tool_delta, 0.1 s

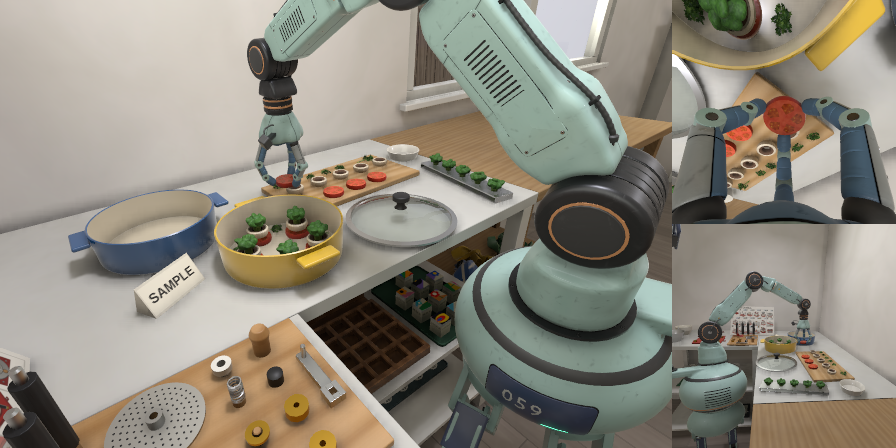R -127 304 782, -1 100 6, -74 -5 67, 47, tips 0 -31 146, 27 16 146, -27 16 146. Base. Camera 395, -2 48 88, 100 4 0

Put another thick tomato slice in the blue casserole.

R547527491496496487485t500505498i494497498m506496498 B500500500
